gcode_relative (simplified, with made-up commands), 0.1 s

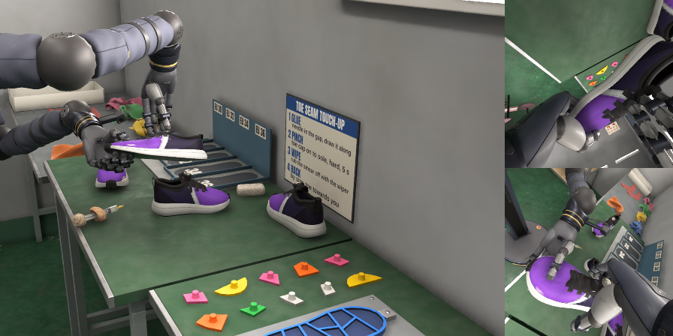R 553 -59 1147, 9 -33 -94, -24 91 -34, 92, tips 15 -7 124, 21 100 126, 4 100 125, -12 101 122, -28 100 105. L 475 -94 1114, 42 -84 35, -9 34 94, 21, tips 19 -29 124, 21 -67 125, 4 -63 125, -12 -57 121, -28 -62 109. Base. Camera 440 -1322 1504, 24 91 -34, 97 -25 0

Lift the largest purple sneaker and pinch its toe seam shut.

T1 G91 G1 X-0.8 Y3.3 Z9.3 A0.0 B0.0 C0.0 S92.3
T1 M100 (little) 1.2 -2.0 1.5
T2 G91 G1 X0.0 Y0.0 Z0.0 A0.0 B0.0 C0.0 S6.5
T2 M100 (thumb) -1.5 0.3 0.2
T2 M100 (middle) -0.5 1.1 -0.8
